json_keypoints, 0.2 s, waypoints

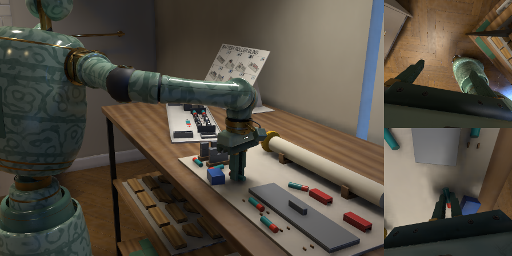R 118 -778 27, 0 0 -100, -98 20 0, 13. L 361 381 128, 0 0 -100, 0 -100 0, 110. Base. Camera -699 -1231 442, 77 56 -30, 59 -81 -1
{"right": {"points": [118.3, -778.4, 147.0, 134.3, -781.5, 27.0, 102.4, -775.2, 27.0]}, "left": {"points": [360.8, 380.8, 248.4, 360.7, 315.9, 128.3, 360.8, 445.9, 128.5]}, "base": [0.0, 0.0, 0.000]}

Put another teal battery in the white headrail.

{"right": {"points": [127.0, -770.4, 176.6, 136.9, -771.7, 56.6, 117.1, -768.9, 56.6]}, "left": {"points": [361.1, 381.3, 248.2, 361.0, 316.3, 128.2, 361.0, 446.3, 128.3]}}
